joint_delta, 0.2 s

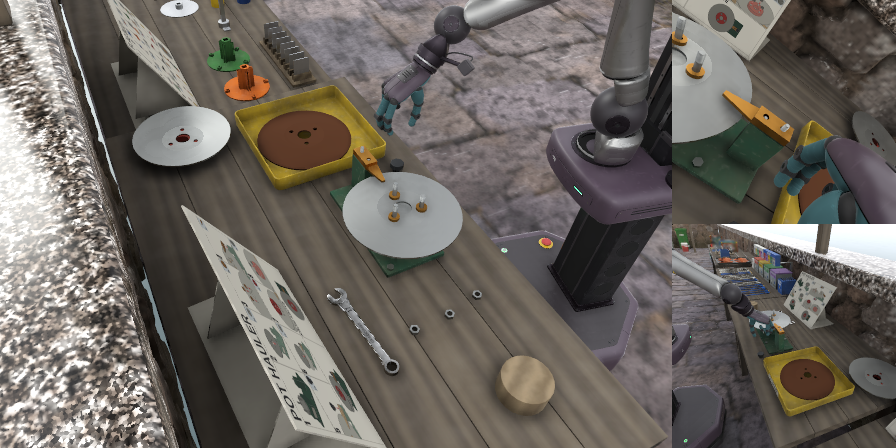R joints 34 15 17 102 27 34 -50, 544 -93 923, 0 1 -100, 97 22 0, 46, tips 15 16 124, 24 77 125, 6 78 125, -10 40 66, -21 39 60. Torso joints 536. Base. Camera 916 858 1674, -16 -66 -73, -98 22 1

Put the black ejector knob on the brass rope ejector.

R523551525554544402423500t500500500m500500500r500500500l500500500 B500500500
